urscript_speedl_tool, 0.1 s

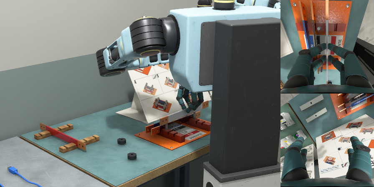R 260 372 1882, 0 100 0, -94 0 -34, 112, tips 19 -66 131, 19 66 131, -19 66 131, -19 -66 131. L 185 566 1632, -1 100 0, 70 0 -71, 0, tips 19 7 129, 19 -7 130, -19 -7 130, -19 7 130. Base. Camera 1511, 0 30 95, 100 0 0

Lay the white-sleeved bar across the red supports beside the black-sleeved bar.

speedl(in_tool([0.000, 0.000, 0.000, 0.00, 0.00, 0.00]), a=5) # right
rq_move(0) # right
set_thumb([0.000, 0.000, 0.000]) # right
set_index([0.000, 0.000, 0.000]) # right
set_middle([0.000, 0.000, 0.000]) # right
set_ring([0.000, 0.000, 0.000]) # right
speedl(in_tool([-0.001, 0.001, 0.048, 0.00, 0.00, 0.00]), a=5) # left
rq_move(255) # left
set_thumb([0.000, 0.000, 0.000]) # left
set_index([0.000, 0.000, 0.000]) # left
set_middle([0.000, 0.000, 0.000]) # left
set_ring([0.000, 0.000, 0.000]) # left
set_base([0.000, 0.000, 0.00])
